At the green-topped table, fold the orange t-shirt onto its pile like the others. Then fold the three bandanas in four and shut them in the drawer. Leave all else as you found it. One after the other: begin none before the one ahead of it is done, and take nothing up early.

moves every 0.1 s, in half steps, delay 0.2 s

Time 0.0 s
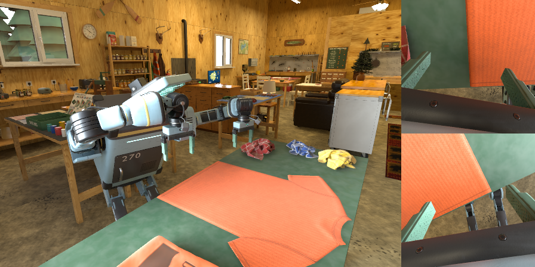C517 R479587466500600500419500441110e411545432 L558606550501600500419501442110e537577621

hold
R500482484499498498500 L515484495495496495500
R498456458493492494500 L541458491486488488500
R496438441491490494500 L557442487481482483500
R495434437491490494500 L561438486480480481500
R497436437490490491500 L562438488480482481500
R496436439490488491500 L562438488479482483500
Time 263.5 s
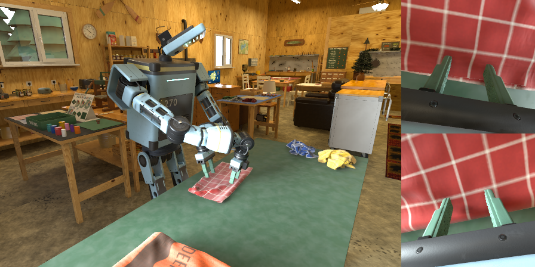C517 R540638509481597512553500585051e476568497 L513638526525596484447500415051e532593604

R500504500 L500506500
R500504500 L500506500
R500506500 L500506500
R500508500 L500508500
R500508500500500500497 L500506500
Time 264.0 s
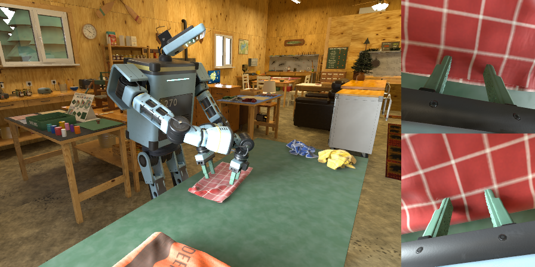C517 R540640509481597512553500585051e476569498 L513640526525596484447500415051e532594604

R500508500500500500496 L500506500500500502497
R500506500500500500493 L500506500500500502490
hold
R498504500
L500504500
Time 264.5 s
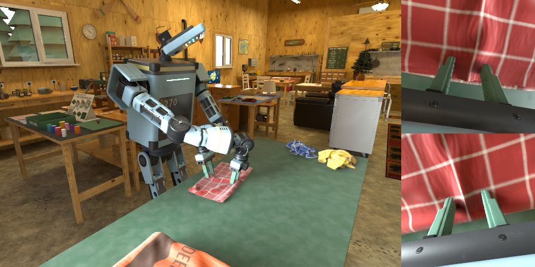C517 R541640509481597512553500585041e476569498 L513640526525596484447500415041e532594604

R500504500500500500493 L500504500500500500493
hold
hold
hold
R498504500500500500492 L502504500500500500493
hold
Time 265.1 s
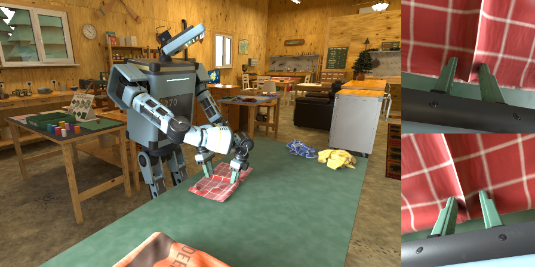C517 R541640509481598512553500585034e476569498 L513640526525596484447500415034e532594604

hold
hold
R498504500501500502493 L502506500502498500492
R498506500
R500506500500500500500 L500506500500500500500
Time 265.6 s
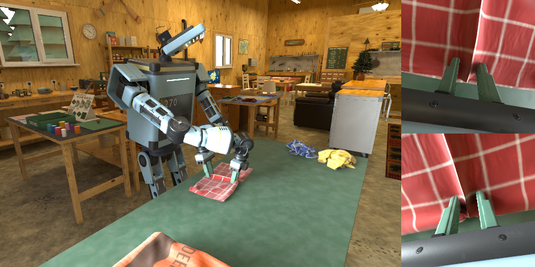C517 R541640509481598512553500585020e476569498 L513640526525596484447500415021e532594604

hold
R500506500500500500493 L502504500500500500493
L502506500
R498504500500500500494 L502506500502500500494
hold
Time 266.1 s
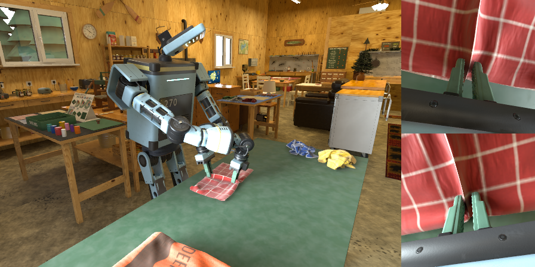C517 R541640509481597512553500585013e476569498 L513640526525596484447500415013e532594604

R500506500500500500503 L500504500500500500503
hold
R498506500500500500495 L500506502500500500495
R498504500
hold
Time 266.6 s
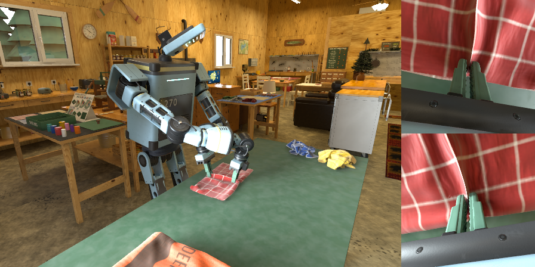C517 R541640509481598512553500585007e476569498 L513640526525595484447500415008e532594604

R500506500
hold
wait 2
R498504500
hold
hold
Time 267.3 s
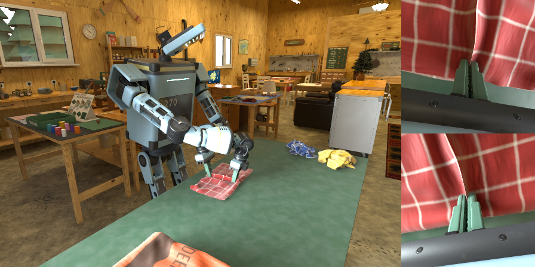C517 R541640509481598512553500585002e476569498 L513640526525595484447500415003e532594604

R500506500
hold
hold
R498488500 L500488502
R498470500501500502500 L500470502501500502500
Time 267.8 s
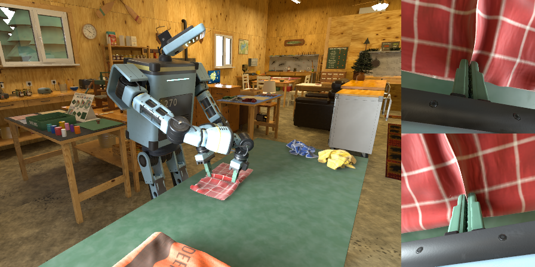C517 R541640509481598512553500585003e476569498 L513640526525595484447500415003e532594604

R500458498 L502460500
R498458500 L500460502502500500500
R498456501 L498454501
R500450500 L498448500
R500446500 L500446500
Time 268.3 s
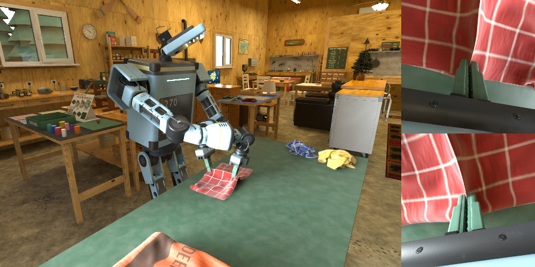C517 R540632509481597512553500585002e475567494 L513632526524596485447500415003e533593603

R500446500 L500446500e511484482
R498446500 L500448500e513480480
R498446500 L500446500e518476478
R500446500 L500446500e522470477
R500448500 L500446500e535454473
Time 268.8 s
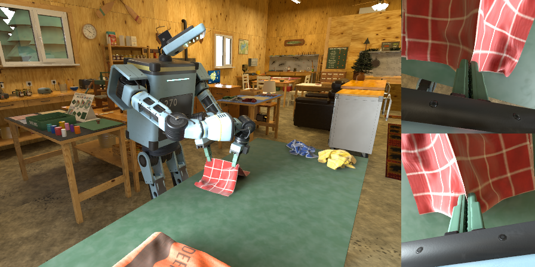C517 R540617509481597512553500585002e475562490 L513617526524596485447500415003e535589598

R502446500e505466487 L500446498e546438470
R500448502e507460481 L500446500e544434471
R498448500e505456481 L500448502e537438474
R498446500e506454483 L500446502e532438477
R500444500e505454487 L500446500e528438478
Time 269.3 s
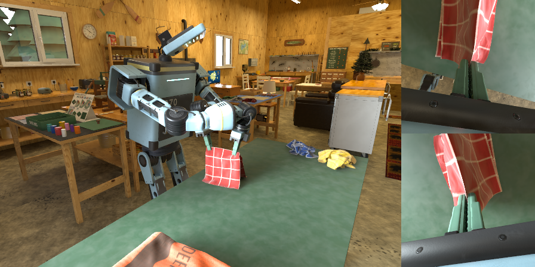C517 R540601509481597512553500585002e476552485 L513600526524596485447500415003e547572590

R500450500e505456489 L500450500e521446480
R500470500e504472493 L500470500e511468488
hold
hold
R500500500500502500500
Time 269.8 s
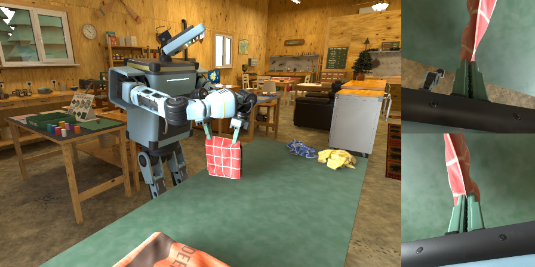C517 R540589509481597512553500585002e477543482 L513589526524596485447500415003e552561586

hold
L500500500
hold
hold
hold
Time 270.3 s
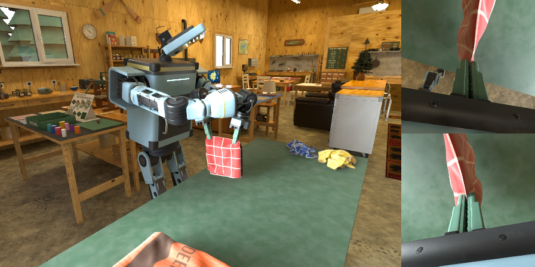C517 R540589509481597512554500584002e477543482 L513589526524596485447500415003e552561586

hold
hold
hold
hold
hold
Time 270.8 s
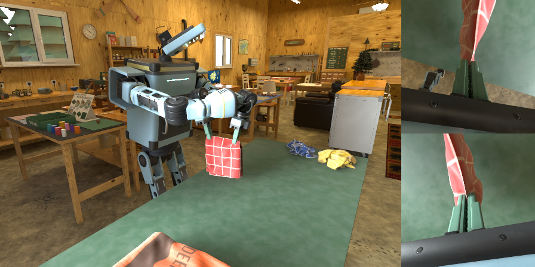C517 R540589509481597512553500584002e477543482 L513589526524596485447500415003e552561586

hold
hold
hold
hold
hold
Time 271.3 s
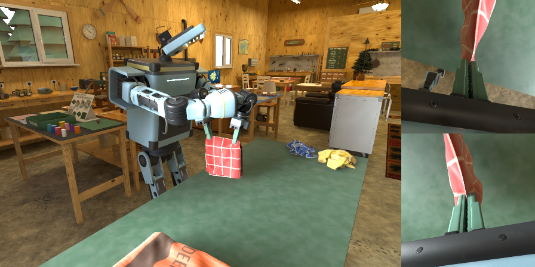C517 R540589509481597512553500584002e477543482 L513589526524596485447500415003e552561586

hold
hold
hold
hold
hold
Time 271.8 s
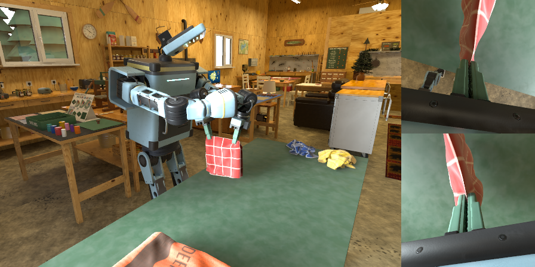C517 R540589509481597512553500585002e477543482 L513589526524596485447500415003e552561586

hold
hold
hold
hold
hold
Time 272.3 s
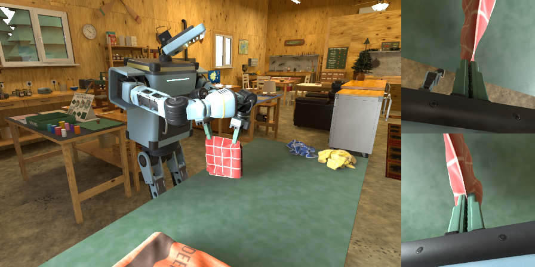C517 R540589509481597512553500585002e477543482 L513589526524596485447500415003e552561586

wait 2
R499498494500512500500e496490493 L510498502500512500500e518480511
R499498487500524500500e490484483 L518496504500524500500e534462521
R499496485500528500500e488488483 L521496507500530500500e539456526
R497498485500528500500 L521498507500530500500e537456525
R497496485500528500500 L521496505500528500500e535454527
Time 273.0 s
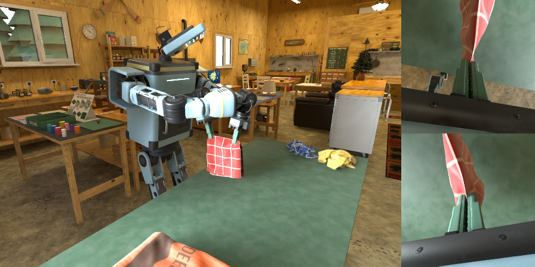C517 R540588508482597514563500578002e476542480 L516588527523596482438500422003e555557588

R497496487500528500500 L519496507500528500500e530456528
R497496487500528500500 L519496507500528500500e524470530
R497496485500528500500 L519496507500528500500e519486531
R497496485500530500500 L521496507500528500500e517492531
R499498485500530500500 L521498505500528500500e517494531
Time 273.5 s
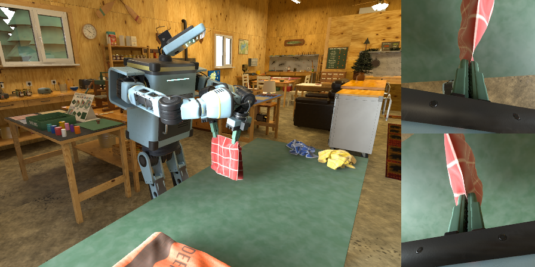C517 R539587504487597519581500558002e472542477 L521587529517596477419500442003e564546595

R503498486500530500500 L529498499498530500500e517492533
R505498487500530500500 L538498495498532500500e516494535
R507500487500532500500 L543500492500532500500e512504534
R510502486500532502500 L543500492500532500500e509506531
R510500486500532500500 L543500492500532500500
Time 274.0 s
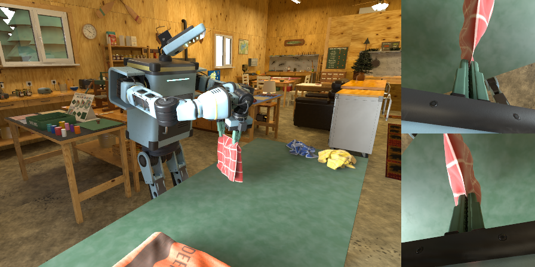C517 R540587499493597522596500530002e469543473 L531587529509596472405500470003e569544606

R509500488500532500500 L543500492500532500500
R508500485500532500500 L543500492498532500500
R508500485500532500500 L543500492498532500500
R509500488500530500500 L541500493500532500500
R509500488498530500500 L543500492500532498500
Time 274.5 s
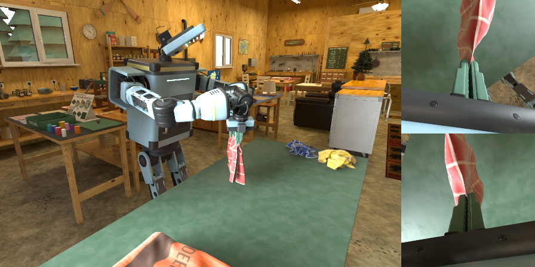C517 R542587495500597523600500499002e467543472 L542587526500595470400500500003e572544613

R512500486497530495500 L543500486499530496500
R513500489498528493500 L542500481498528493500
R514500491498528491500 L540500479496528491500
R514500491496528491500 L541500477496526491500
R514500491496526491500 L541500477496526491500
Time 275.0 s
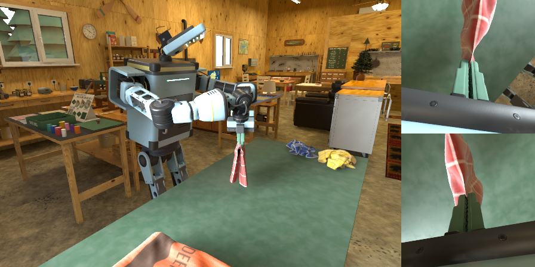C517 R545587492509598520597497474002e465544471 L553587523496595470403504525003e572543614

R515500489498526491500 L542498479496528491500
R513500489498528491500 L542500479496528491500
R513500491496528491500 L542500479496528491500e498490489
R514500491496528493500 L540500479496526491500e497490487
R513500491496526493500 L538498480496524493500e497494487
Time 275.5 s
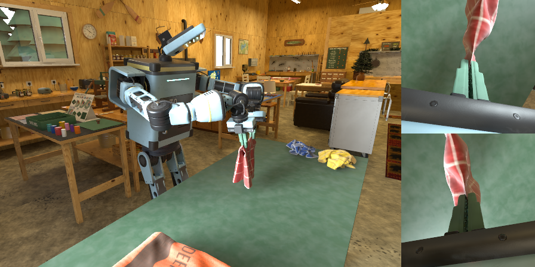C517 R549587490523597512585486448002e462546469 L566587516495595468415514551003e571541610

R508500494 L524500487497516495500
R502502499500504498500
R500498500
hold
hold
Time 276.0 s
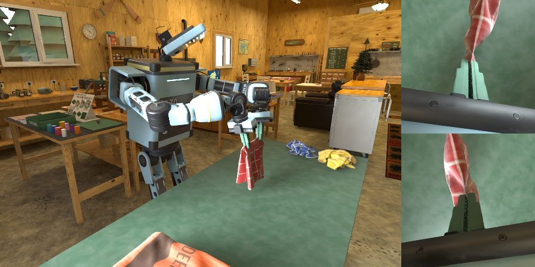C517 R551587488527596508577483439002e462546469 L571587513495594466423518561003e571540608

hold
L500502500
hold
hold
hold
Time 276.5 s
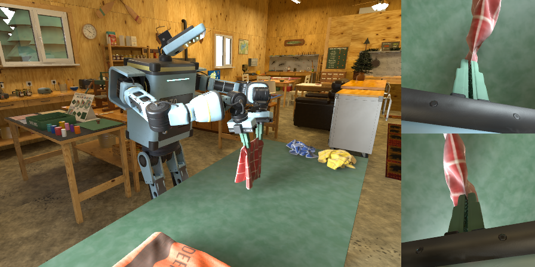C517 R551587488527596508577483439002e462546469 L571587513495594466422518561003e571540608

hold
hold
hold
B499502500
B498506500
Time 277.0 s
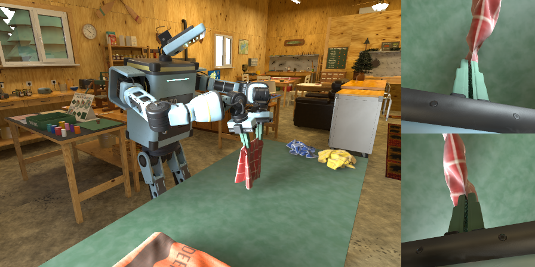C517 R551587488527596508577483439002e462546469 L571587513495594467422518561003e571540608

B497509500
B496511500
B495513500
B494516500
B494519500
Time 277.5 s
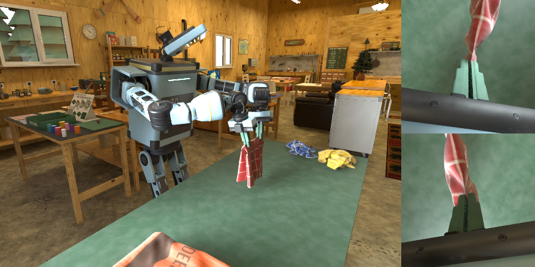C517 R553587492527596508577483439002e463546472 L572587518495594467422518561003e572540612

B493521500
B492524500
B491526500
B490528500
B490529501
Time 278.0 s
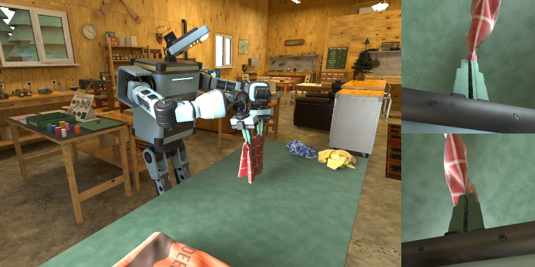C517 R557587504527596508577483439002e467546483 L576587529495594467422518561003e576540622

B489531501
B489533500
B488534500
B487536500
R500500500 B487537500
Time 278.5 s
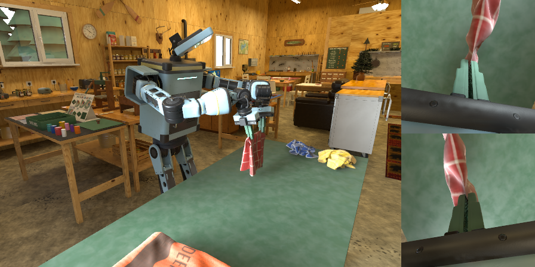C517 R563587521527596508577483439002e473546499 L582587546495594467422518561003e581540639

B487538500
B487538500
B487539500
B486539501
B486539501
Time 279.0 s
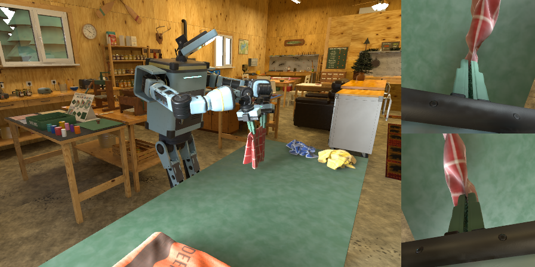C517 R570587542527596508577483439002e480546520 L589587567495594466422518561003e588540660

B486539500
B487539500
B487539500
B487538500
B487537500
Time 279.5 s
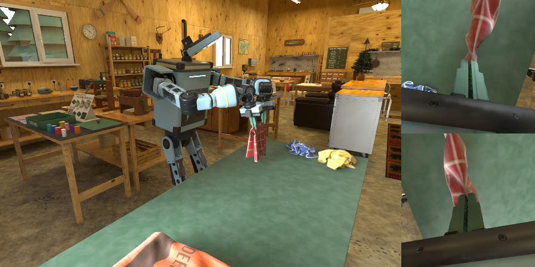C517 R577587564527596508578483439002e487546542 L597587589495594466422518560003e596540682

B488536500
B488535500
B488533501
B489531501
B490530500
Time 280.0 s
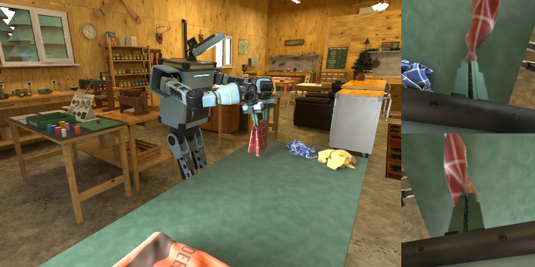C517 R584587584527596508578483439002e494546562 L604587609495594466422518560003e603540702

B490528500
B491526500
B492524500
B493522500
B493519500
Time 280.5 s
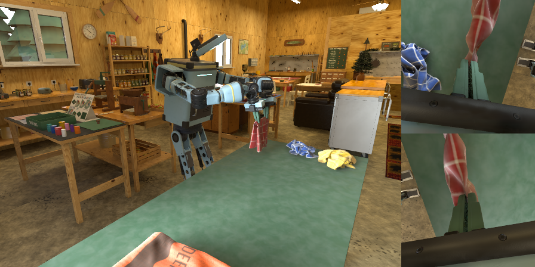C517 R590587600527596508578483439002e500546578 L609587625495594466422518560003e608540718

B494516500
B495514500
B496511500
B497508500
B498506500
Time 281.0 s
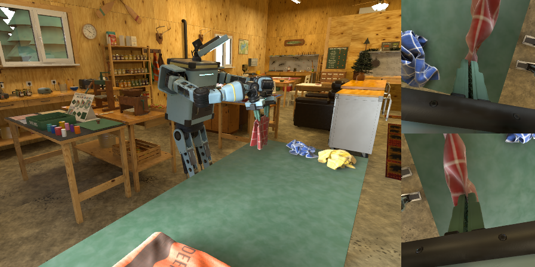C517 R593587609527596508578483439002e504546588 L612587634495594466422518560003e612540728

hold
hold
hold
hold
hold
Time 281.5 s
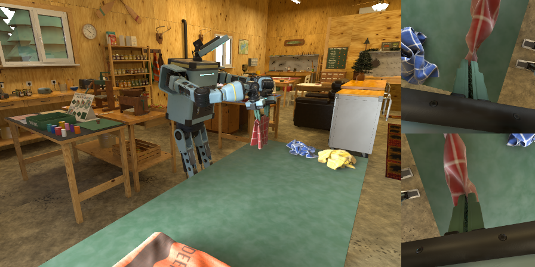C517 R594587611527596508578483439002e504546591 L613587636495594466422518560003e613540731

hold
R518506486495500495500 L520506486495500495500
R538514470492500490500 L538514470492500490500
R545518466491500487500 L546518464491500487500
R545516466491500487500 L546514464491500487500
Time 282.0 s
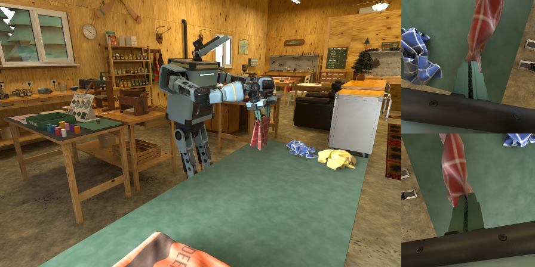C517 R596588609530595506577480440002e505546591 L616588634498593464423521560003e612540730

R545514466489502487500 L545512466491500487500
R540516469489502487500 L540516469491500487500
R521524482494500490500 L521526482494500490500
R502534500498500493500 L502536499496500493500
R492538506497500495500 L490538506
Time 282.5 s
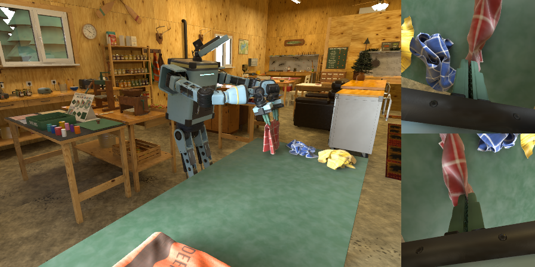C517 R608593600540592497574466442002e509547595 L627593625508590457426534558003e610543724

R487538509497500495500 L487538509497500497500
R480534514495500495500 L482534516495500495500e506514526
R470532522495500495500 L474532523496500493500
R467526527496500493500 L467528527494500492500
R464528528496500493500 L465528527494500492500
